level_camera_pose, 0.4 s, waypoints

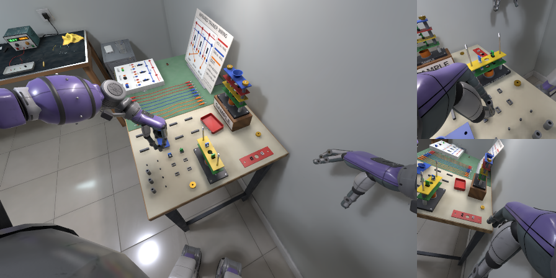R 322 405 154, -17 98 -3, -16 0 99, 96, tips 15 -12 123, 21 106 124, 4 106 125, -13 107 122. L -180 494 320, 7 91 -41, -98 -1 -19, 1, tips 15 -34 124, 16 -57 125, 7 -44 65, -10 -42 57. Base. Camera 605, 0 82 58, 100 0 0
R580601288483598497484500599096t500500500i500500500m500500500r500500500 L455624330507591459402499481001t500500500i500500500m500500500r500500500 B500500500

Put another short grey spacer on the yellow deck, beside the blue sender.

R580601289483598497484500599096 L475610335514591460406499465000t501488496i502512495m500499498r500499499
